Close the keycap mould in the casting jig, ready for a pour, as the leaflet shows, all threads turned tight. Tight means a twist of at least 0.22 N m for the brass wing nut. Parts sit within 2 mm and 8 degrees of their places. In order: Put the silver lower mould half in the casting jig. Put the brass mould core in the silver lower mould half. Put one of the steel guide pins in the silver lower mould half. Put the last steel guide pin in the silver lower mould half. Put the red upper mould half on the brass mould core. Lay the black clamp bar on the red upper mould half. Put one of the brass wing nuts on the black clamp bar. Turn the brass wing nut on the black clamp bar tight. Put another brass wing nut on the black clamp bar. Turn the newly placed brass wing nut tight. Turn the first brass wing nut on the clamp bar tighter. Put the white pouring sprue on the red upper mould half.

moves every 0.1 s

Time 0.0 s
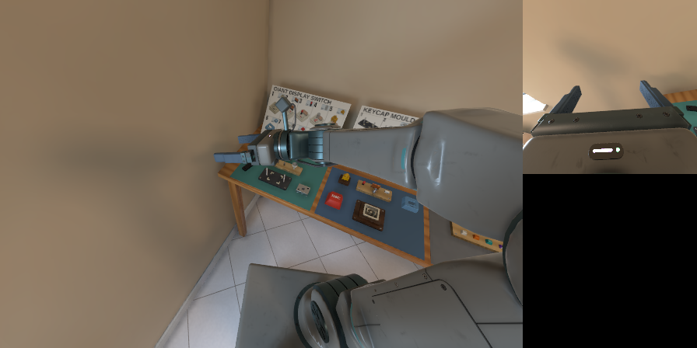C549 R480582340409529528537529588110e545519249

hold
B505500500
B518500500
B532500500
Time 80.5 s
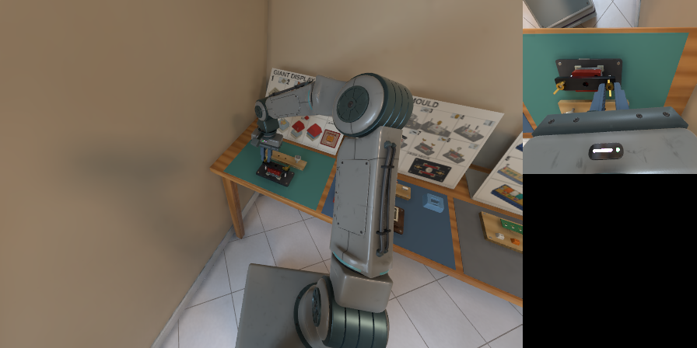C549 R506642389499600500408499540030e548544322

R499504497
hold
hold
hold
hold
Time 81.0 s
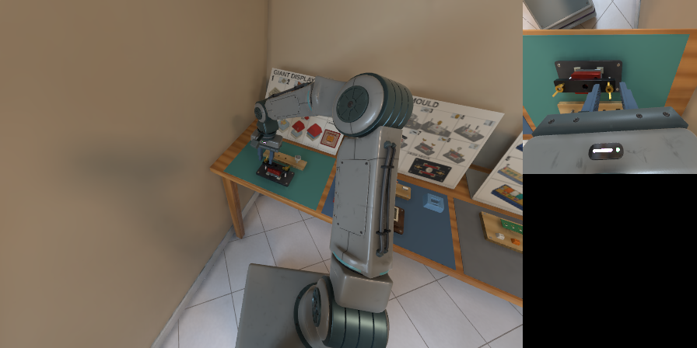C549 R506643388499600500408499540035e547544321

hold
R498500501
R495500500
R490500493500497500500
R486500486500495500500
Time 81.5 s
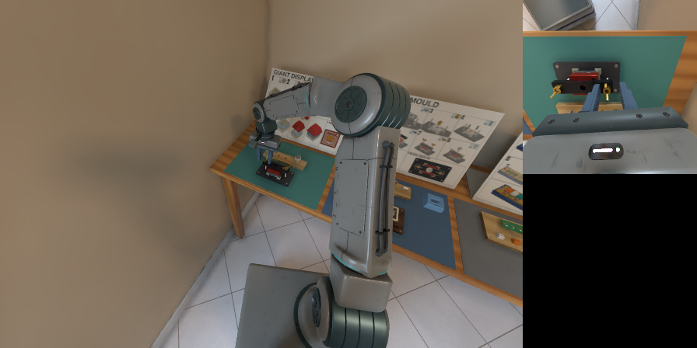C549 R504643388499600500408499539035e547544321

R481499490500493500500
R479499501500493500500
R484500514500493501500
R492500521500493501500
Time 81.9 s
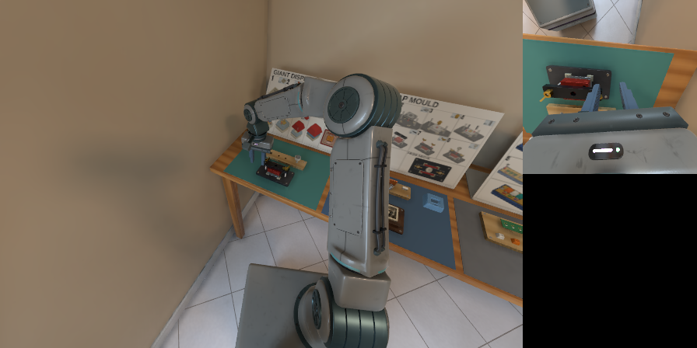C549 R497643387499600500405499530035e544545323

R503500523500493501500e504515514
R511500521501493500500e508512511
R518500512501493500500
R522500499500493500500
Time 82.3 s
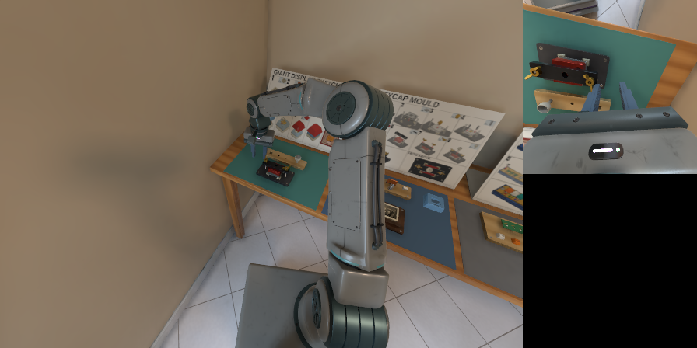C549 R500643395499600500402499520035e546550327

R518500487500493500500
R511500478500494500500
R500500473500493500500
R493500474500493499500
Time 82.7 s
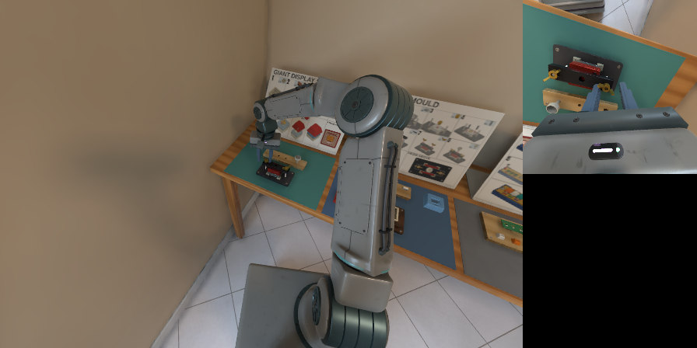C549 R505643388498600501401498511035e550545322

R484500483500493500500
R478500495500494500500
R480500508500493500500
R487500518500493500500
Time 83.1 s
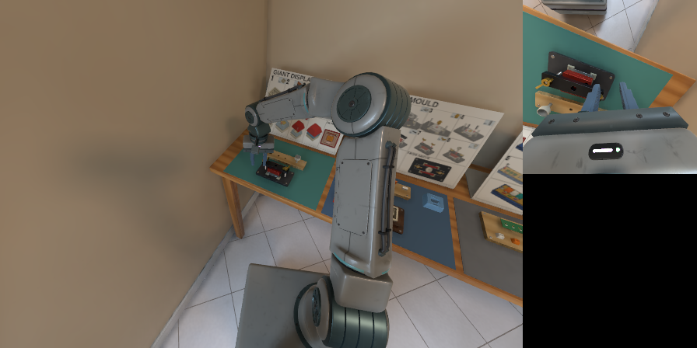C549 R498643385499600501400499502035e547545322

R496500523500493500500
R503500524500493501500
R514500516500493501500e511509508
R522500506500494500500e516502501
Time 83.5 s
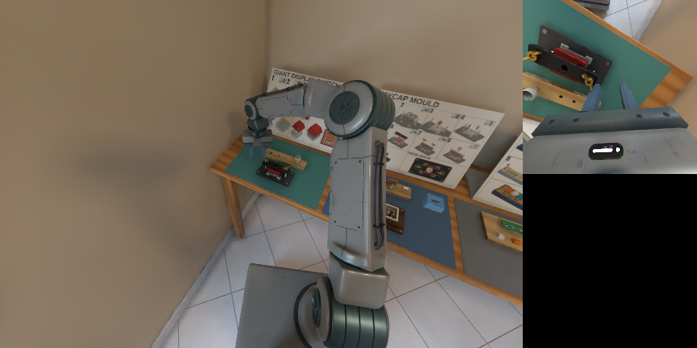C549 R499643393499600500400499492035e548550327

R522500492501494500500
R516500482501493500500
R508500474500493500500
R501500473499493499500
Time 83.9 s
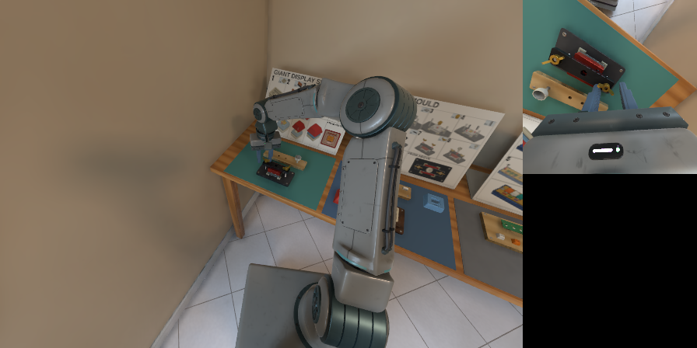C549 R505643387498600501402499483035e552546323

R489500479500493500500
R481500488500493500500
R479500502500493500500
R482500514500493500500
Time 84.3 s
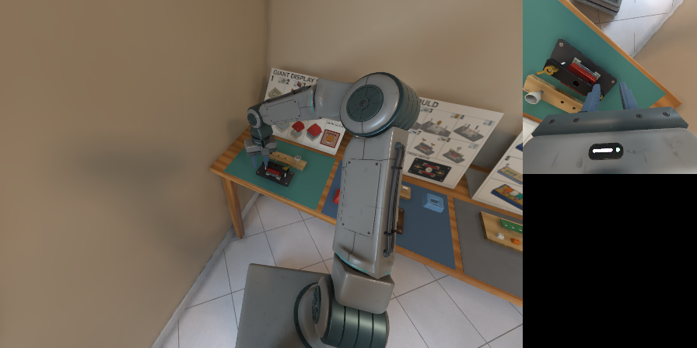C549 R499643382499600501404499473035e550545322

R489500522500493500500
R496500523500493501500
R509500519500494500500
R519500511500494500500
